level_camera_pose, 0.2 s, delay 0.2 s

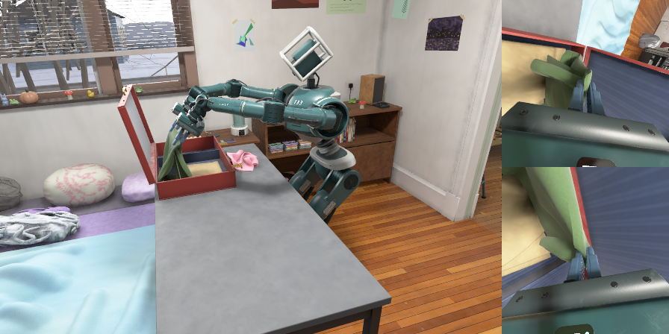R -394 440 1483, -62 77 -17, -73 -64 -22, 7. L -334 439 1280, -62 76 -17, -73 -65 -20, 8. Base. Camera 666, -2 40 92, 100 5 0
R402610621438577483427436478007 L417610570438576483427435480008 B500500500

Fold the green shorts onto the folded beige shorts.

R408616623441579484424439477004 L423616572441579484424439479006
